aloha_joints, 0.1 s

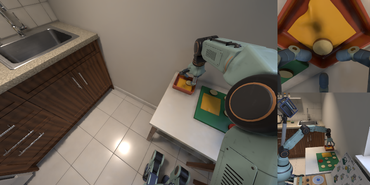R joints -20 31 66 -19 64 10, 618 155 52, 21 -16 -96, 94 30 16, 48, tips 0 -32 133, 28 16 133, -28 16 133. Torso joints 80. Base. Camera 66 247 514, 49 29 -82, 50 -86 0
[-0.346, 0.536, 1.143, -0.331, 1.116, 0.172, 0.34, 0.000, -0.032, 0.133, 0.028, 0.016, 0.133, -0.028, 0.016, 0.133, 0.080, 0.000, 0.000, 0.000]

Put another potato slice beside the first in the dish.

[-0.285, 0.389, 1.335, -0.284, 0.944, 0.090, 0.34, 0.000, -0.032, 0.133, 0.028, 0.016, 0.133, -0.027, 0.016, 0.133, 0.080, 0.000, 0.000, 0.000]
